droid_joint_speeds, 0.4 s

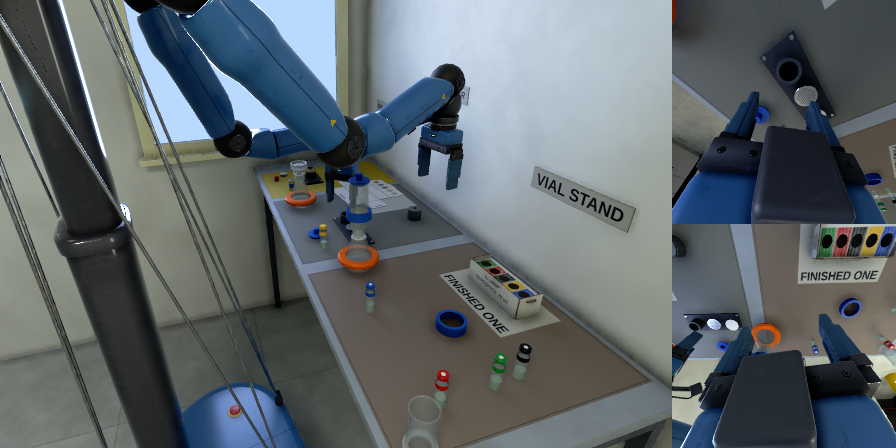R joints -12 36 74 0 -110 12, 623 -100 1060, 0 0 -100, 0 -100 0, 94. L joints 1 15 78 0 -94 35, 529 222 898, -1 1 -100, 59 -81 -1, 68. Torso joints 816. Base. Camera -30 -823 1419, 41 79 -46, 89 -46 -2

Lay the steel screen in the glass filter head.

[0.00, 0.00, 0.01, 0.00, 0.00, 0.00, 0.00, -0.22, 0.14, -0.50, 0.00, 0.38, 0.46, 0.28, 0.000, 0.000, 0.000, 0.000]
